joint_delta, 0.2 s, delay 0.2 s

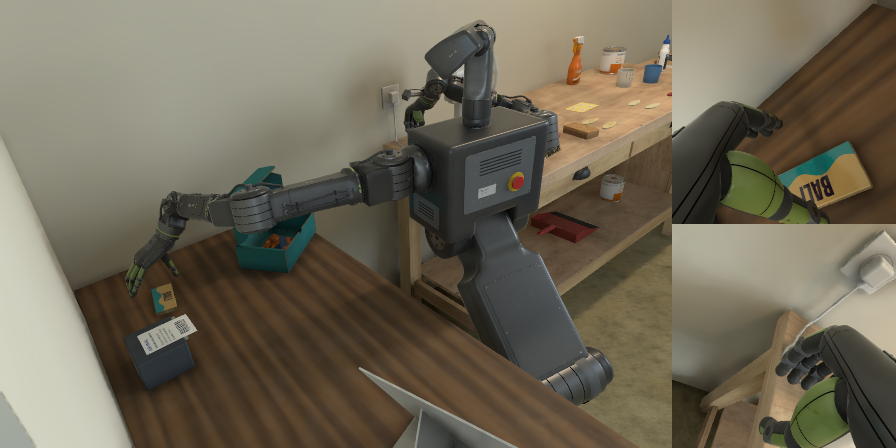R joints 75 39 -56 109 53 -99 55, 520 -161 210, -1 -1 -100, 100 0 -1, 43, tips 15 18 124, 21 76 125, 4 75 125, -13 76 122, -28 78 109. L joints 88 87 -101 64 57 -69 83, 341 776 70, 0 1 -100, 8 -100 -1, 96, tips 26 3 126, 21 -108 123, 4 -109 125, -13 -116 119, -30 -107 100. Torso joints 352. Base. Camera -825 723 778, 81 -33 -49, -43 -90 -10

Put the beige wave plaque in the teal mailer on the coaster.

R500500500500500500500499t500500500i500500500m500500500r500500500l500500500 L484501493500508533490484t489495499i500514502m500515500r500521502l502512507 B500500500
